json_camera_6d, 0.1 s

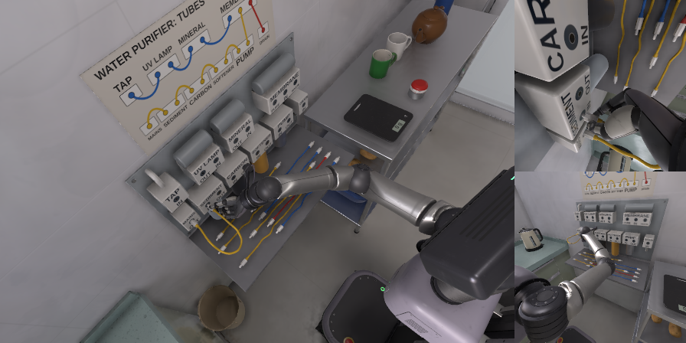R -134 115 883, -99 13 2, 9 57 82, 3, tips 13 28 104, 13 50 106, 5 37 53, -8 35 48. Base. Camera 1786, -15 -51 -85
{"arm": {"position": [-0.134, 0.115, 0.883], "rotation": [-0.089, -0.813, 0.576, 0.091, 0.569, 0.817], "gripper": 0.003, "thumb": [0.013, 0.028, 0.104], "index": [0.013, 0.050, 0.106], "middle": [0.005, 0.037, 0.053], "ring": [-0.008, 0.035, 0.048]}, "base": [0.000, 0.000, 0.000]}

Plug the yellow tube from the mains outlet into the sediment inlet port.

{"arm": {"position": [-0.135, 0.114, 0.882], "rotation": [-0.089, -0.813, 0.575, 0.089, 0.569, 0.818], "gripper": 0.000, "thumb": [0.014, 0.041, 0.100], "index": [0.016, 0.034, 0.100], "middle": [0.005, 0.038, 0.053], "ring": [-0.008, 0.035, 0.048]}, "base": [0.000, 0.000, 0.000]}
